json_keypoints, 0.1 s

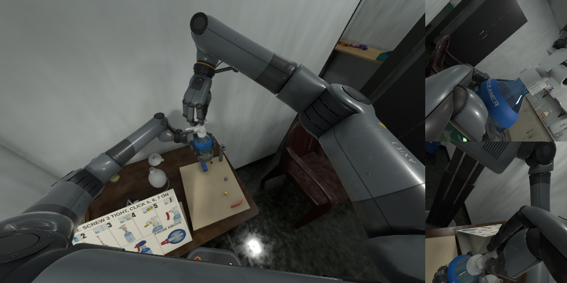R 497 86 491, -1 3 -100, -94 33 2, 15, tips 16 28 124, 24 54 126, 6 64 125, -13 54 121. L 493 70 352, -75 -66 -2, -66 75 0, 60, tips 7 -2 124, 26 -78 124, 6 -78 125, -16 -83 121. Base. Head 6 49. Camera 129 8 805, 66 7 -75, 10 -100 0
{"right": {"points": [498.0, 81.5, 611.1, 513.8, 79.9, 490.9, 481.0, 91.3, 491.5], "thumb": [15.5, 28.0, 124.1], "index": [24.1, 54.1, 125.6], "middle": [5.6, 64.4, 124.7], "ring": [-13.2, 54.1, 120.9]}, "left": {"points": [583.0, 149.2, 354.4, 466.5, 100.2, 352.4, 518.9, 40.2, 352.3], "thumb": [7.2, -2.2, 123.7], "index": [26.4, -78.3, 124.3], "middle": [5.6, -78.5, 124.9], "ring": [-15.8, -82.6, 121.1]}, "base": [0.0, 0.0, 0.000], "head": [0.100, 0.849]}

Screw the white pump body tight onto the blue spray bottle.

{"right": {"points": [498.1, 81.7, 600.9, 506.4, 81.2, 480.8, 487.6, 87.9, 481.1], "thumb": [16.5, 36.0, 124.1], "index": [24.2, 53.7, 124.4], "middle": [5.6, 59.4, 124.7], "ring": [-13.5, 52.5, 120.8]}, "left": {"points": [583.5, 148.8, 360.3, 471.9, 94.3, 356.9, 514.5, 45.5, 356.6], "thumb": [17.7, -29.5, 125.2], "index": [25.4, -60.5, 121.7], "middle": [5.6, -68.3, 121.9], "ring": [-15.7, -76.4, 120.1]}, "head": [0.101, 0.848]}
